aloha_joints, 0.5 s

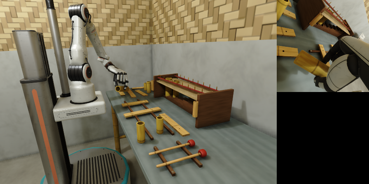R joints -61 8 133 -68 84 102, 346 188 102, -4 -26 -97, 73 -66 15, 24, tips 22 36 176, 21 98 177, 9 64 89, -14 60 80, -31 60 72. Torso joints 418. Base. Camera 111 -1031 434, 28 91 -29, 95 -31 -4
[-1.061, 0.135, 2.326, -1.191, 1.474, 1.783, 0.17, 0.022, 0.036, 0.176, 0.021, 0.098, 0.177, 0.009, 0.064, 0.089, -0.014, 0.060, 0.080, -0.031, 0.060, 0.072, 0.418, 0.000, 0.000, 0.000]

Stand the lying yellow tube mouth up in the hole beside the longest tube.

[-1.175, 0.350, 2.231, -1.471, 1.735, 1.403, 0.06, 0.024, 0.065, 0.168, 0.025, 0.069, 0.169, 0.009, 0.064, 0.089, -0.014, 0.060, 0.080, -0.030, 0.059, 0.073, 0.417, 0.000, 0.000, 0.000]
